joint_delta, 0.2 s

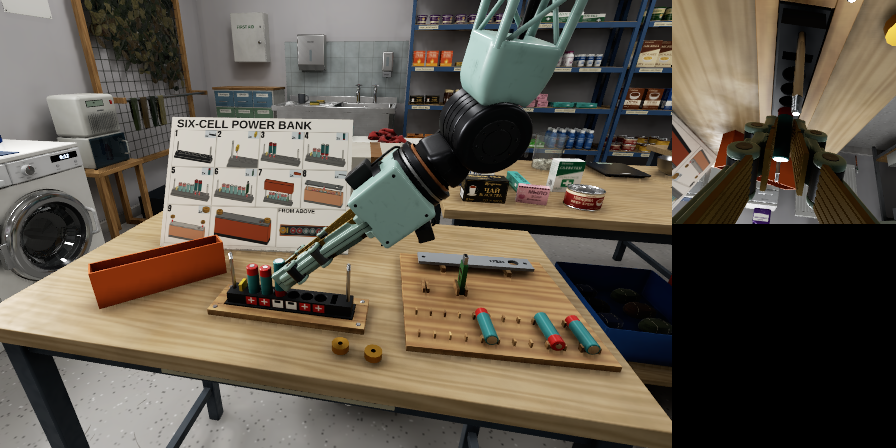R joints 53 55 110 -67 -40 -161, 710 -578 74, 74 1 -68, 0 100 1, 16. Torso joints 223. Base. Camera 552 -119 363, 17 -90 -40, -98 -19 1

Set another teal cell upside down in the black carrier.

R500511501520492474484 B500500500
